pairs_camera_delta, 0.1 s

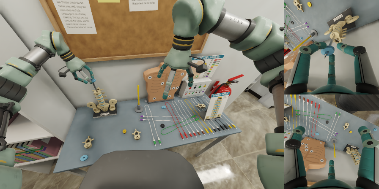R 126 -44 408, 0 72 69, -100 1 -1, 142, tips 0 -82 147, 71 41 147, -71 41 147. L -335 -90 600, 28 65 71, -94 34 6, 33, tips 0 24 146, 22 -12 147, -21 -12 146. Base. Camera 1470, 0 -72 -69

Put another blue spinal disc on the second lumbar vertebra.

R: thumb thumb_x=+0 thumb_y=+0 thumb_z=+0 | L: position x=-1 y=+4 z=+3 rotation rx=+2.1 ry=+6.6 rz=-6.9 grip=-15 thumb thumb_x=+0 thumb_y=+0 thumb_z=+0 index index_x=-6 index_y=+0 index_z=-2 middle middle_x=+6 middle_y=+0 middle_z=-2 | base forward=+0 left=+0 turn_left=+0.0
